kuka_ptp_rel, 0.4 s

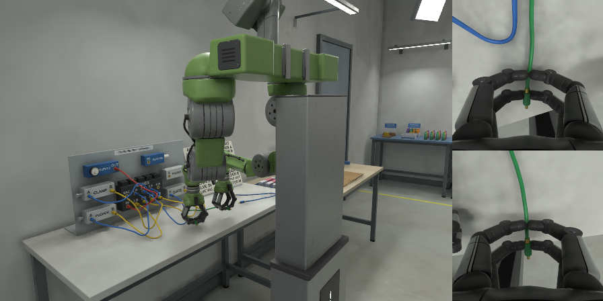R joints 14 -23 82 34 37 -114 122, 474 -298 55, 0 -1 -100, -16 -99 1, 0, tips 19 -9 132, 18 7 131, -18 11 129, -18 -12 130. L joints -38 31 34 17 30 -98 130, 519 -140 24, 0 0 -100, -47 -88 0, 0, tips 19 9 130, 18 -6 130, -18 -12 129, -18 11 129. Torso joints 803. Base. Camera -472 783 578, 64 -75 -16, -76 -65 -2

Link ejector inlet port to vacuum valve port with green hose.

L: PTP_REL {A1 -0.03, A2 -0.64, A3 1.20, A4 0.08, A5 0.39, A6 -0.87, A7 0.42}
